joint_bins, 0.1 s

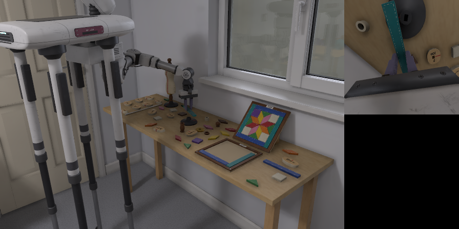R joints -37 94 104 108 90 75 50, 697 -130 65, 0 0 -100, -86 51 0, 23. Torso joints 622. Base. Camera -738 -1277 741, 69 62 -36, 66 -75 -4

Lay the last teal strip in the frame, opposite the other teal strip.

137 128 128 135 129 129 128 45 128 128 128 128
